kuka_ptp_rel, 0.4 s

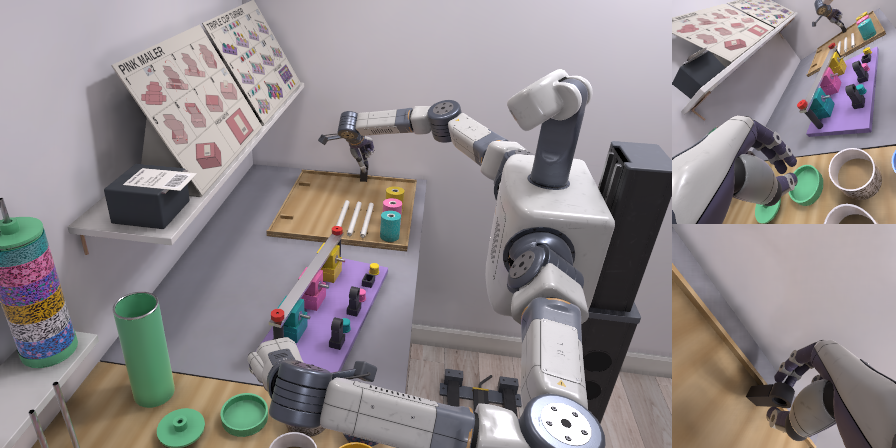R joints 100 61 -121 50 66 -82 70, 513 -715 63, -34 -5 -94, 13 -99 0, 30, tips 15 24 124, 24 69 125, 6 69 126, -10 40 66, -21 39 60. L joints 34 87 -28 90 137 -68 -66, 489 424 172, 17 -29 -94, -47 81 -34, 5, tips 15 -37 124, 24 -57 125, 6 -56 126, -10 -40 66, -22 -39 60. Torso joints 579. Base. Camera 290 1060 861, 15 -85 -50, -98 -18 1

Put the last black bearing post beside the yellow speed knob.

R: PTP_REL {A1 -1.49, A2 -0.13, A3 0.40, A4 -0.47, A5 0.31, A6 0.99, A7 0.46}
R: GRIP(30.4)
